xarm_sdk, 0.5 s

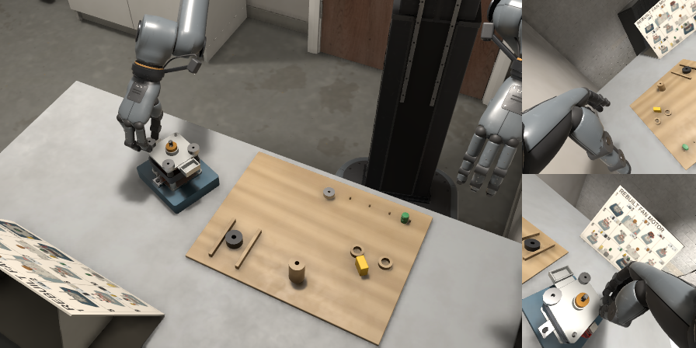R 429 -573 132, 0 0 -100, 96 -28 0, 16, tips 17 31 124, 25 63 125, 6 63 124, -14 43 57. L 521 61 316, 0 0 -100, -93 36 0, 96, tips 17 13 122, 29 -106 123, 6 -107 125, -18 -107 121. Base. Camera 1204 -132 1038, -62 -16 -77, -21 98 -3
right.set_servo_cartesian([428.5, -573.4, 131.5, -179.8, 0.1, 74.0])
right.set_gripper_position(145)
right.move_thumb(17.1, 30.6, 123.6)
right.move_index(25.0, 63.5, 124.6)
right.move_middle(5.6, 63.5, 124.1)
right.move_ring(-13.6, 42.9, 56.6)
left.set_servo_cartesian([521.1, 60.8, 315.9, -179.9, 0.0, -111.4])
left.set_gripper_position(850)
left.move_thumb(16.9, 12.6, 122.0)
left.move_index(29.1, -106.0, 123.5)
left.move_middle(5.6, -106.9, 124.6)
left.move_ring(-18.0, -107.0, 121.0)
base.move(0.0, 0.0, 0.0)

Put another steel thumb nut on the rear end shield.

right.set_servo_cartesian([429.8, -574.1, 120.1, -179.9, 0.0, 74.0])
right.set_gripper_position(14)
right.move_thumb(19.2, 45.6, 119.4)
right.move_index(24.0, 56.4, 122.3)
right.move_middle(5.6, 56.9, 122.2)
right.move_ring(-13.5, 43.0, 56.7)
left.set_servo_cartesian([521.1, 60.9, 315.9, -179.9, 0.0, -111.3])
